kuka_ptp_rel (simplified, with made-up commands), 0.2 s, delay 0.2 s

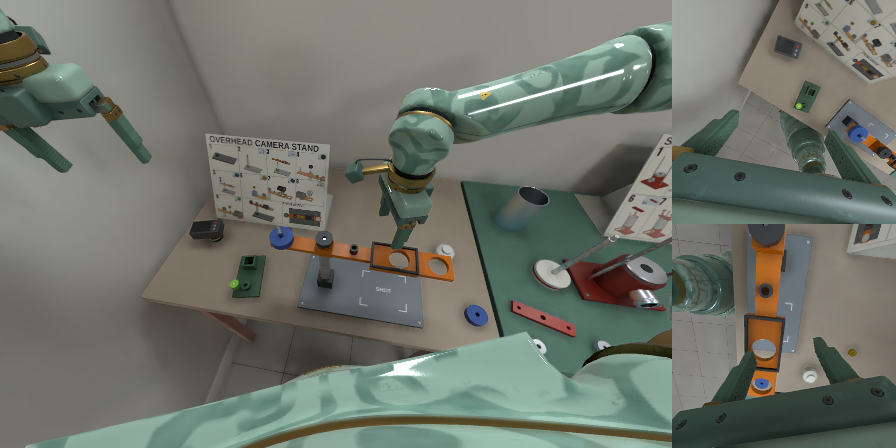R joints 117 43 -118 126 -106 83 -36, 357 -173 262, 0 2 -100, 100 -2 0, 74. L joints 124 50 -109 92 148 -115 78, 476 298 404, 1 0 -100, 0 -100 0, 110. Torso joints 440. Base. Camera 109 -14 624, 60 -11 -79, -19 -98 0

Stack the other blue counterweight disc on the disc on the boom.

R: PTP_REL {A1 -0.11, A2 9.85, A3 -2.59, A4 2.24, A5 -5.08, A6 2.65, A7 -11.61}
L: PTP_REL {A1 -0.15, A2 0.01, A3 0.01, A4 0.07, A5 -0.17, A6 0.15, A7 -0.03}
SET_torso({t1 1.1})
